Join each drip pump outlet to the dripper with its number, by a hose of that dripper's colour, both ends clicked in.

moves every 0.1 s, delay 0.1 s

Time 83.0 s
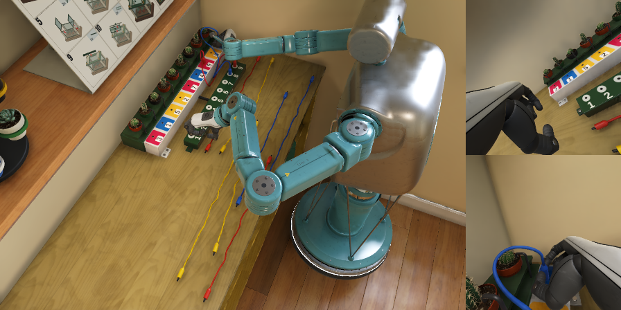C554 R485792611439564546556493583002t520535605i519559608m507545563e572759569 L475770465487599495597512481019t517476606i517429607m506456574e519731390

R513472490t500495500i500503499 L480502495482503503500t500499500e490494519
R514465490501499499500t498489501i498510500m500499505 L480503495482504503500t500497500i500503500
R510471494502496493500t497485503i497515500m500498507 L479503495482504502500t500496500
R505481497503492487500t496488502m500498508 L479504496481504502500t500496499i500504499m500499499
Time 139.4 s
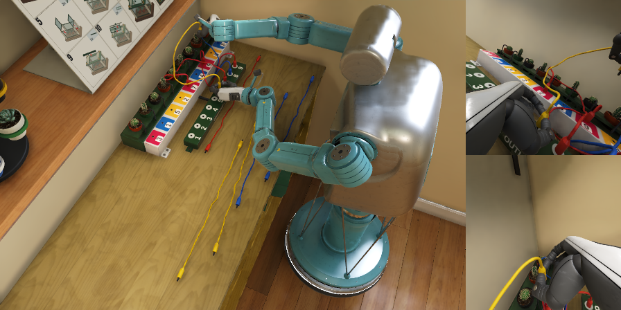C554 R471753577435571529540500592002t518534606i519558608m506545562e561735558 L488794549458534584590502544002t518466606i519443607m506455562e532771450

R500500500 Lt501490496i501510494m500500501
Lt501488495i502512493
Lt501486493i502513491
Lt501485492i503515490
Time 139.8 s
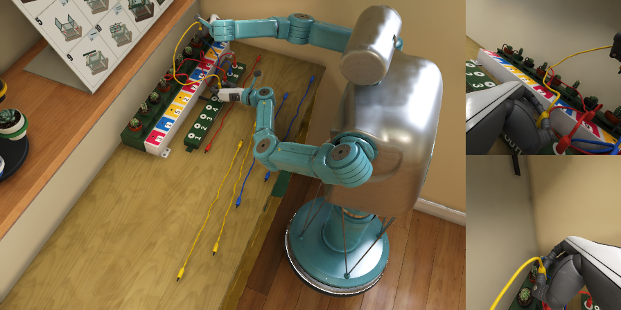C554 R471753577435571529540500592002t518534606i519558608m506545562e561735558 L488795549458533584590503544002t518465606i518443607m506455562e532771450

L501504500t501482490i504517488
L501506500
L501510499t501482490i503519487
L502512500
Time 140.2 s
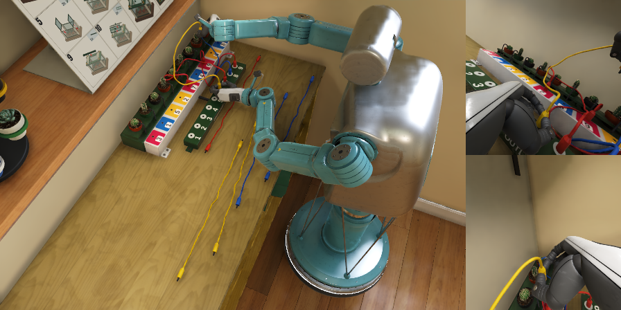C554 R471753577435571529540500592002t518534606i519558608m506545562e561735558 L488795549458533584590503544001t519465606i519443607m506455563e532772450

L502512500
L502513500
L502514500t500482489i503518488
L502514500
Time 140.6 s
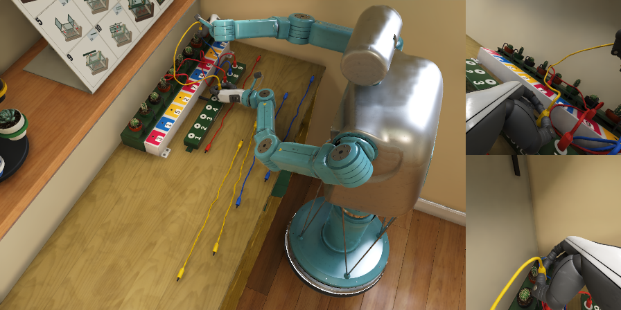C554 R471753577435571529540500592002t518534606i519558608m506545562e561735558 L488797549458533584590503544001t520464605i519442607m506455563e533772450

L501513500
L501511500
L501509499
L500508499
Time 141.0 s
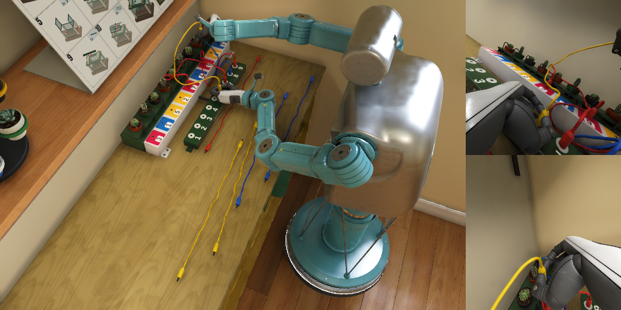C554 R472753577435571529540500592002t518534606i519558608m506545562e561735558 L488797549458533584590503544000t520464605i519442607m506455563e534772450

L500508500499499499500
hold
hold
L500510500
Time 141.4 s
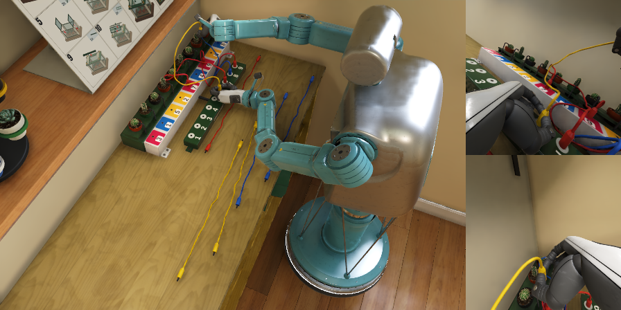C554 R472753577435571529540500592002t518534606i519558608m506545562e561735558 L488797549457533584590504544000t520464605i519442607m506455563e534772450

L500512500
L500514500
hold
L500512499
